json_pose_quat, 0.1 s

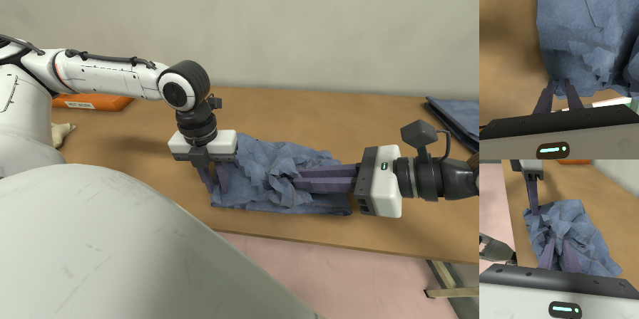R 402 50 872, 0 77 -64, 100 0 0, 22. L 289 223 822, -1 -13 -99, 46 -88 11, 28. Base. Head 35 48. Camera 135 45 1186, 55 38 -74, 57 -82 0
{"right": {"position": [0.402, 0.050, 0.872], "rotation": [0.300, -0.640, -0.640, -0.300], "gripper": 0.022}, "left": {"position": [0.289, 0.223, 0.822], "rotation": [0.063, 0.969, 0.238, -0.021], "gripper": 0.028}, "base": [0.000, 0.000, 0.000], "head": [0.611, 0.837]}

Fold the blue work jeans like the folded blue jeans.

{"right": {"position": [0.402, 0.051, 0.872], "gripper": 0.018}, "left": {"position": [0.288, 0.223, 0.821], "rotation": [0.061, 0.969, 0.238, -0.021], "gripper": 0.023}}
